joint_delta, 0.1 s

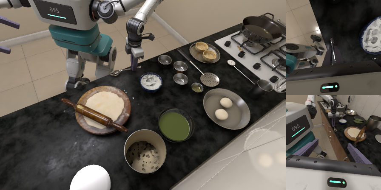R joints 91 35 -59 85 -43 89 -43, 407 -26 250, -34 77 -54, 93 34 -10, 128. L joints 50 129 -53 140 -71 75 143, 203 429 12, 0 0 -100, 79 61 0, 10. Torso joints 254. Camera 808 576 671, -55 -7 -83, -23 97 7

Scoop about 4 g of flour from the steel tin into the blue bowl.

R498501501502499500500500 L499500497500497497500490 T505
